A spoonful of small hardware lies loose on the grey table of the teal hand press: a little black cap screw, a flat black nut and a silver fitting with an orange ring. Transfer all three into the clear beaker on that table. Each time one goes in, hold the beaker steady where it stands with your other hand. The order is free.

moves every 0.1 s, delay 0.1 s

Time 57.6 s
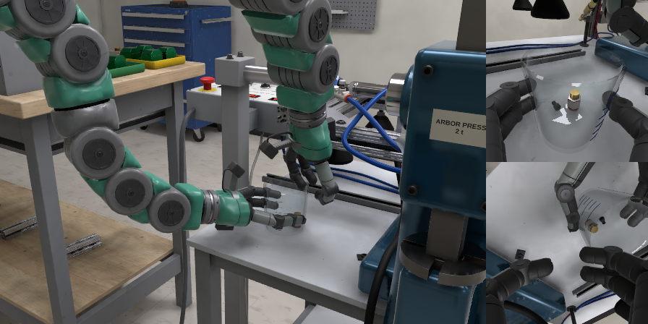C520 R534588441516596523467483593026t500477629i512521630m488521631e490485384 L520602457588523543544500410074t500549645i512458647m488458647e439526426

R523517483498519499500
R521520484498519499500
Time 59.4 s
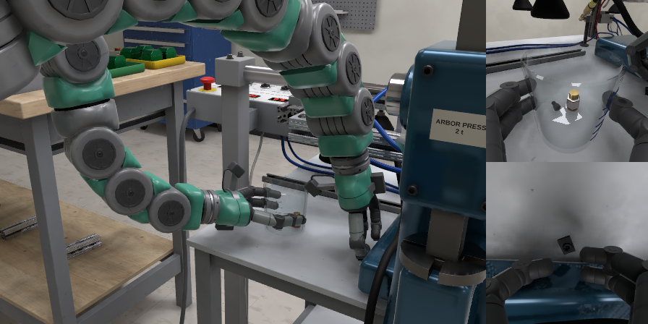C520 R554607429526597500536490593026t500478629i512521630m488521631e499505390 L520602457588523543544500410074t500549645i512458647m488458647e439526426

R501509501
R501509501
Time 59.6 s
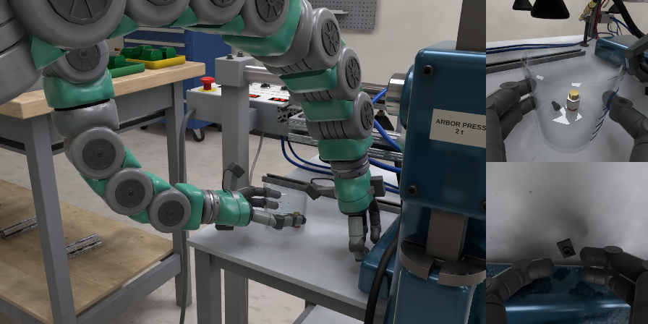C520 R554608429526597500535490593026t500478629i512521630m488521631e499506390 L520602457588523543544500410074t500549645i512458647m488458647e439526426

R501509500
R501508500
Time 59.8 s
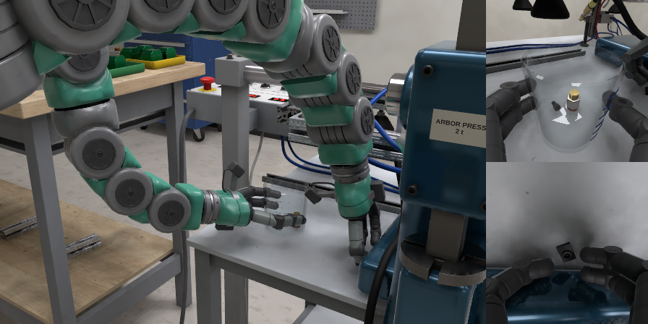C520 R554610429526597500535490593026t500478629i512521630m488521631e500508391 L520602457588523543544500410074t500549645i512458647m488458647e439526426

R501507500
hold
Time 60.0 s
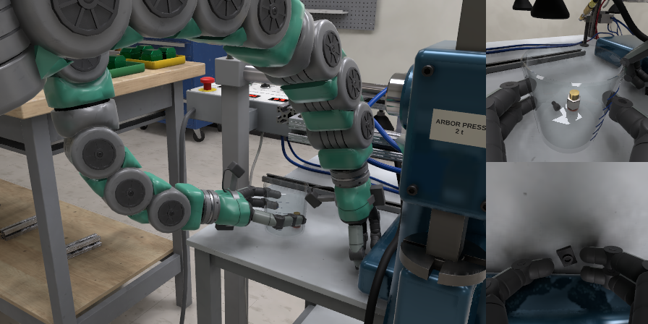C520 R554612429526597500535490593025t500478629i512521630m488521631e500509391 L520602457588523543544500410074t500549645i512458647m488458647e439526426

hold
Rt500499501
hold
Rt500502501i500498500m500497500
Rt500504501i500495501m500495500
Rm500495500
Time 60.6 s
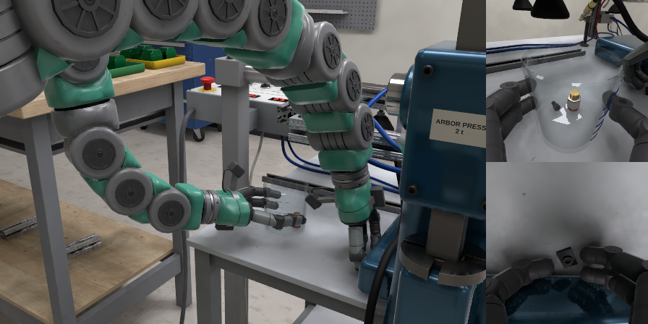C520 R554612429526597500535490593023t500479629i512520630m488520631e500509391 L520602457588523543544500410074t500549645i512458647m488458647e439526426

Rt500503500i500495500m500495499
Rt500503500i500495500m500495500
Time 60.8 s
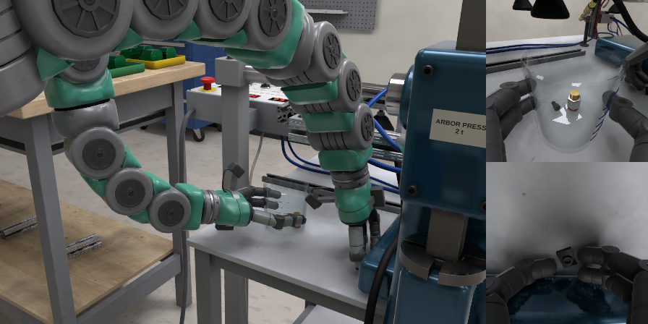C520 R554612430526597500535490593018t500482629i512517631m488517631e500509391 L520602457588523543544500410074t500549645i512458647m488458647e439526426

Ri500495500m500495500
Rt500503500i500495500m500495500
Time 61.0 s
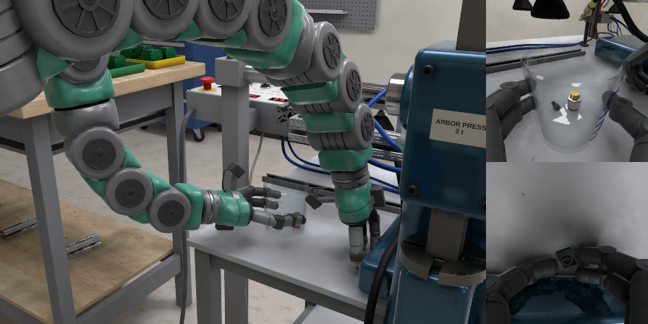C520 R554612430526597501535490593013t500484629i512514630m488514631e500509391 L520602457588523543544500410074t500549645i512458647m488458647e439526426

Rt500503501i500496501m500495500
Rt500499501i500501501m500495500
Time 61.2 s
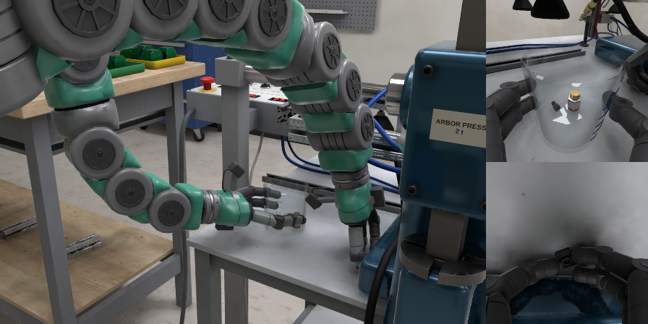C520 R554612430526597501535490593010t500484629i512512630m488511631e500509391 L520602457588523543544500410074t500549645i512458647m488458647e439526426

Rt500499500m500495500
Rt500501499i500499500m500500499
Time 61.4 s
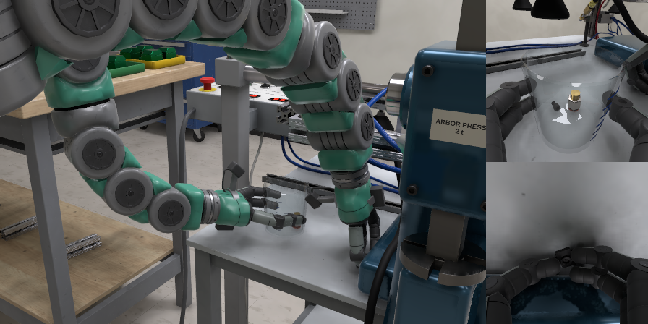C520 R554612430526597501535490593008t500485630i512512631m488508631e500509391 L520602457588523543544500410074t500549645i512458647m488458647e439526426

Rt500503499i500497500m500499499
Rt500505498i500496499m500498498
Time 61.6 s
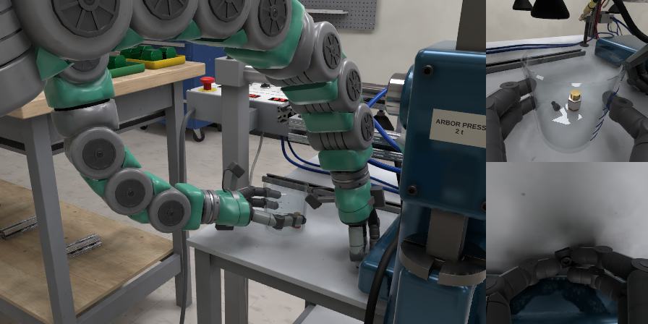C520 R554612430526597501535490593008t500485630i512512630m488507630e500509391 L520602457588523543544500410074t500549645i512458647m488458647e439526426

hold
Rt500505497i500495498
